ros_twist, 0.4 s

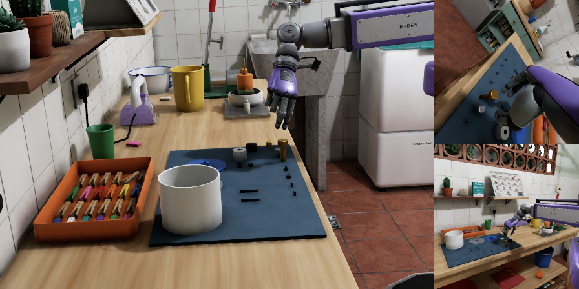R 554 -204 110, 23 -13 -96, 51 86 0, 34, tips 15 23 122, 24 72 123, 6 73 123, -9 31 78, -18 32 70. Base. Camera 1371 894 513, -47 -82 -32, -86 51 -6

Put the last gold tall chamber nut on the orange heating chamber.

twist: {linear: {x: 0.016, y: 0.044, z: -0.034}, angular: {x: -0.03, y: -0.02, z: 0.19}}
gripper: {position: 0.034}
thumb: {thumb_x: 0.000, thumb_y: 0.000, thumb_z: 0.000}
index: {index_x: 0.000, index_y: 0.000, index_z: 0.000}
middle: {middle_x: 0.000, middle_y: 0.000, middle_z: 0.000}
ring: {ring_x: 0.000, ring_y: 0.000, ring_z: 0.000}
little: {little_x: 0.000, little_y: 0.000, little_z: 0.000}
cmd_vel: {linear: {x: 0.000, y: 0.000}, angular: {z: 0.000}}
